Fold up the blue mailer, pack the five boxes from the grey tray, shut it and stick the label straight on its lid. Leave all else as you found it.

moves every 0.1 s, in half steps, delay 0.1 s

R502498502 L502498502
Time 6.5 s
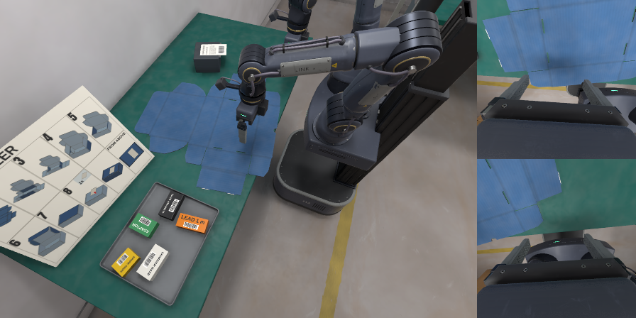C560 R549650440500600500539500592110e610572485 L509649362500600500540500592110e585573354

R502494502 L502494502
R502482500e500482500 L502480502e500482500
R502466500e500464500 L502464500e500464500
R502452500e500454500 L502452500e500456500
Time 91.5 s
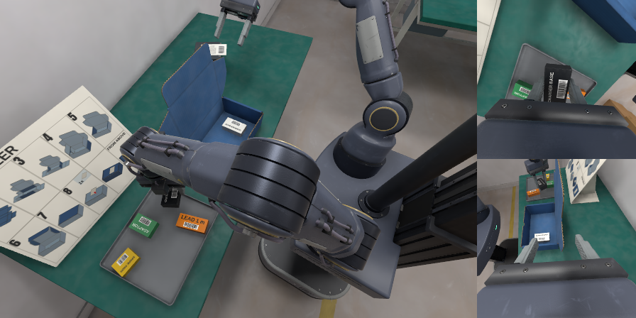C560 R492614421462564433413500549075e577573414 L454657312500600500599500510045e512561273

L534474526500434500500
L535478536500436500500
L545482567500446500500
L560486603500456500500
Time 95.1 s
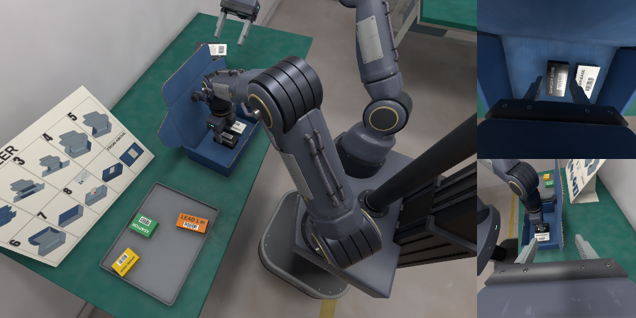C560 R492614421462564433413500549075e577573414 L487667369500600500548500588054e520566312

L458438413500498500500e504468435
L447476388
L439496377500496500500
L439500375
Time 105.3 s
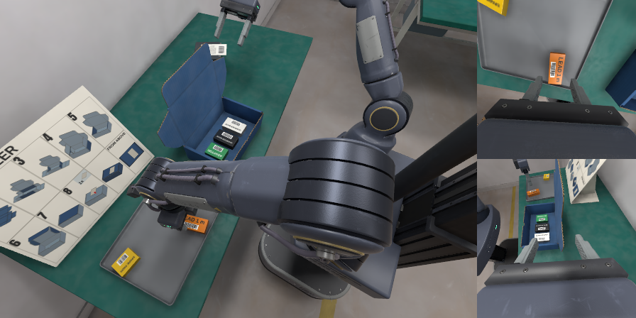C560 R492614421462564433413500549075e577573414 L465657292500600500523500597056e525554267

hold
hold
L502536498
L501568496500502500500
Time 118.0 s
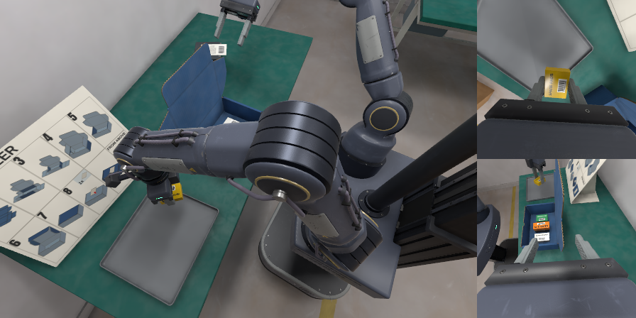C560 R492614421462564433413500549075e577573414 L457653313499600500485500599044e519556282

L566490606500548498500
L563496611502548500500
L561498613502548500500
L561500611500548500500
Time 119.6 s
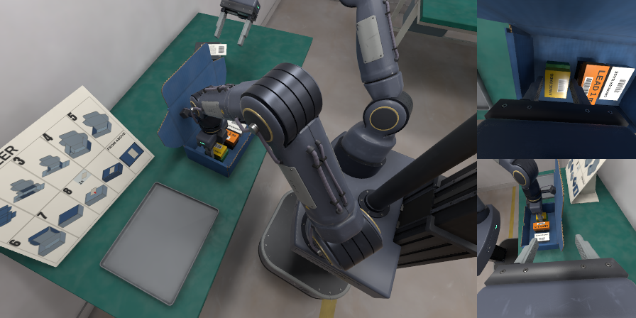C560 R492614421462564433413500549075e577573414 L480672355500600500548500588054e517564305

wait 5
L501498496
hold
hold
L500500498
hold
R499500494 L500490498
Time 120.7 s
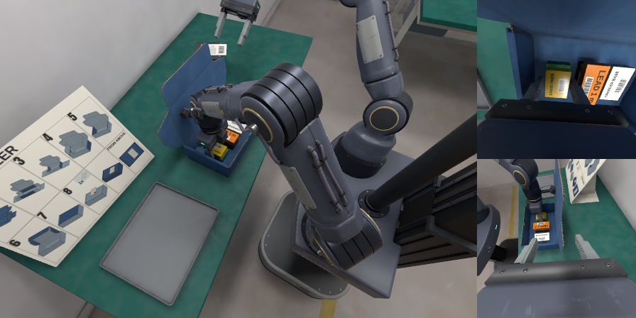C560 R492614421462564433413500549075e577573414 L480672355500600500547500588054e517564305

R484514482500498500500 L500448498
R469532466 L499408494502504502460
R466542454500498500500 L491406479506520503460
R471542449 L483432462510540503460
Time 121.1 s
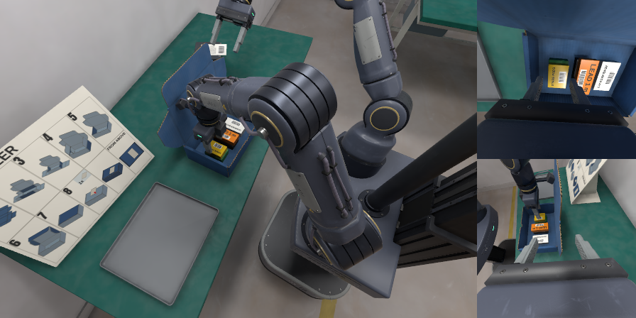C560 R487619416463564432412500548075e575574413 L480659354499600501550499587054e519561301

R473544447 L475450449512554502500
R475546447500500500460 L472460441515560504460
R475546449500500500460 L470464439517562506473
R478542453502500500460 L472466439517562506500
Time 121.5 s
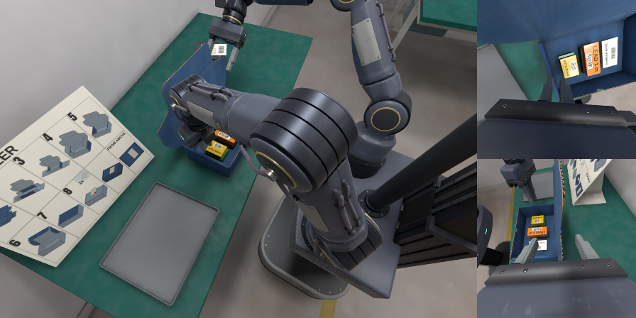C560 R481630404464564432412500548075e571575411 L473648342499599513583493555014e520556280

R486524472 L472466441515560504500
R496508488500500500460 L472464441517562506500
R502500500500500500460 L465466452517562506500
R502498500500500500464 L460470469515562506500
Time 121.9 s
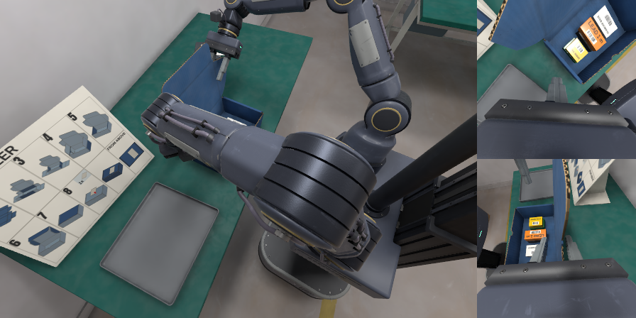C560 R479633401464564432412500547035e570575411 L468642331503597523598492519000e520555270

L448474485515562504500
L439478498517562504500
R506498497 L437482508517562506500
R511498494 L434482517515560506500
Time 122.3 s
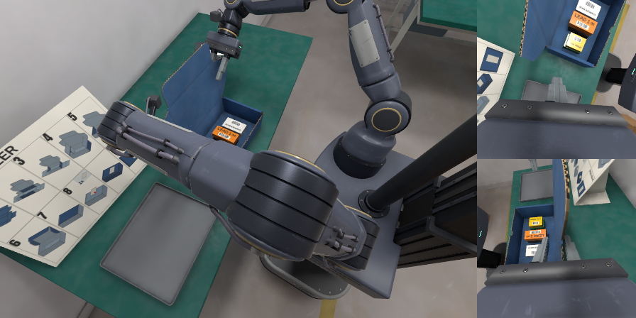C560 R479633401464564433412500548016e570575411 L454636329514594532595497468000e510562268

R513498494 L429488540510536503500
R511500494 L431494561504512501500
L479498567
L534498556500500502500e512492529
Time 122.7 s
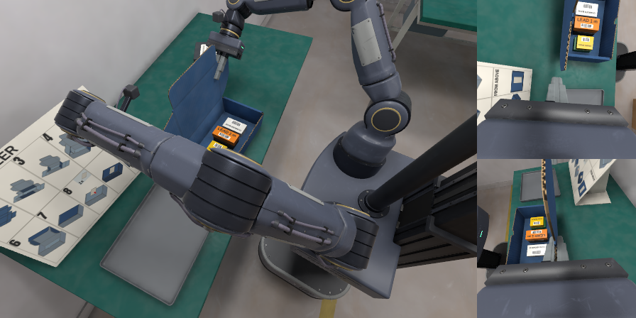C560 R480633400463564433412500548003e572573411 L442635340519593533588499452000e498572278

L561498520503498508500
L559498488506494513500
R504500497 L559498486509490521500
L561500504510488531500
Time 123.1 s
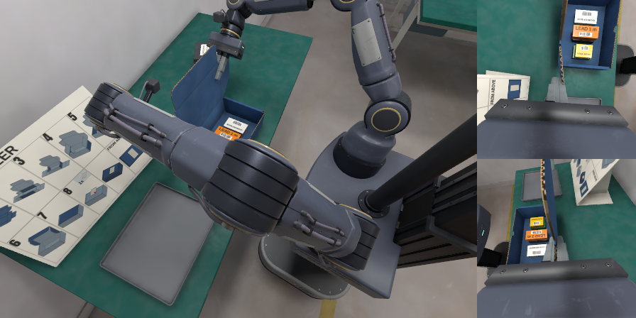C560 R481633400465564432411500546003e572574411 L452635341511593536589507455000e505565275

L563502520507486541500
L559502533502486548500
L552506542499488553500
L544508547497490555500
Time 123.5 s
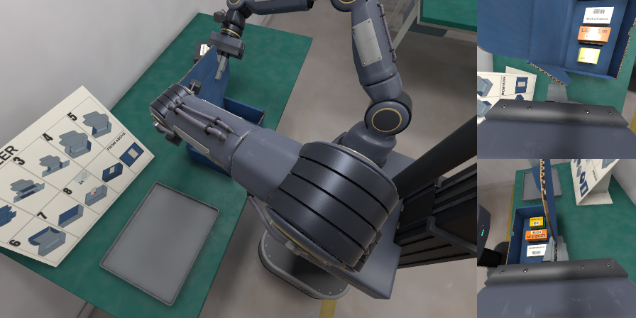C560 R481633400464564432411500546003e572574411 L463634344477589538586537465000e523555267

L527508555497494553500
L508496563499496553500
L495494567500500542500
L487494566500502528500
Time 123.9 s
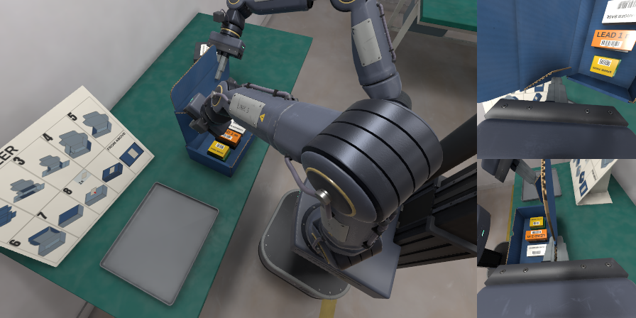C560 R481633400464564432412500547003e572574411 L467635356443575534568566467000e532551275

L486496544500500514500
hold
hold
hold
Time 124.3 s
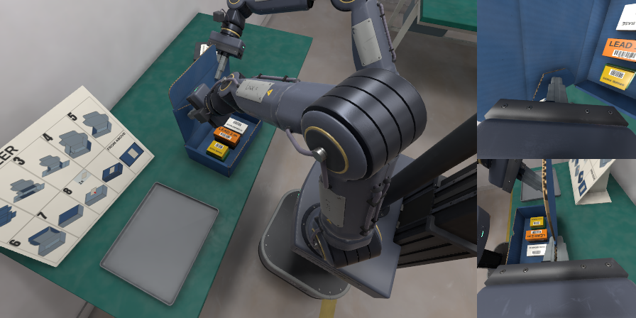C560 R481633400463564433412500548003e572574411 L464635363437570534562572467000e534551286

L523462489500502502540
L544426478500502502540
L551406477502500500540
L545408492500500500540
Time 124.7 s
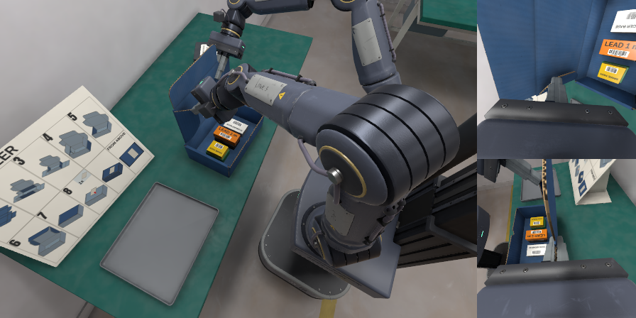C560 R481633400463564433412500548003e572573411 L471623360437569535561572467006e537549274

L535404518500500500540
R501500496500500500500 L521406540500500500536
L513408555
L504416562498500498500
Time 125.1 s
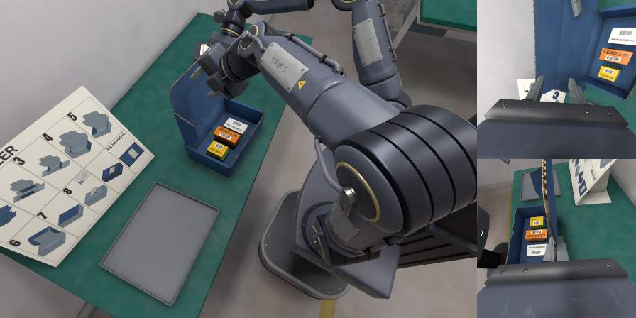C560 R481633400463564433412500548003e572573411 L476603367437569535561572467056e539549273

L485440569495500491500
L466464575489498481500
L451486575487498476500
L449498571489500475500
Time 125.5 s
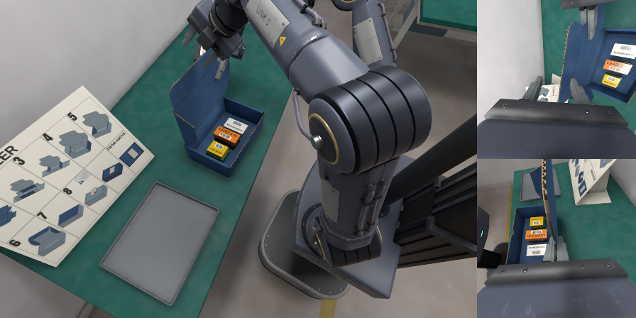C560 R481633400463564433412500548003e572573411 L472595381444577530568564463056e535551287

L455522556491502479500
L471548538494502485500
L496546513495500491500
L521528491495500493500
